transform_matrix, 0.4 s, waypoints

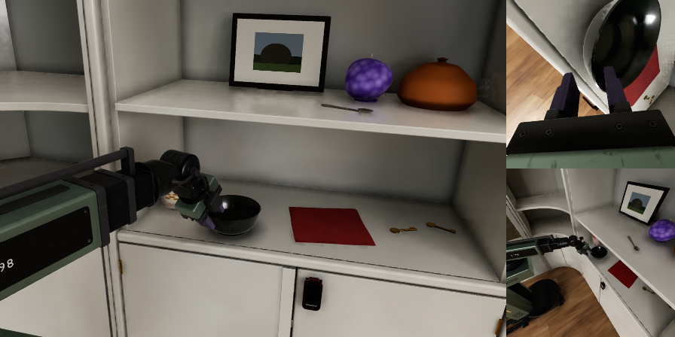R 605 -185 76, 56 -18 -81, 77 -26 59, 36. Camera -200 -437 506, 92 18 -35, 20 -98 4
matrix: 0.317 0.768 0.556 0.605 0.948 -0.258 -0.185 -0.185 0.001 0.586 -0.810 0.076; gripper: 0.036

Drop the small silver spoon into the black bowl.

matrix: 0.317 0.759 0.569 0.560 0.948 -0.255 -0.189 -0.215 0.002 0.600 -0.800 0.086
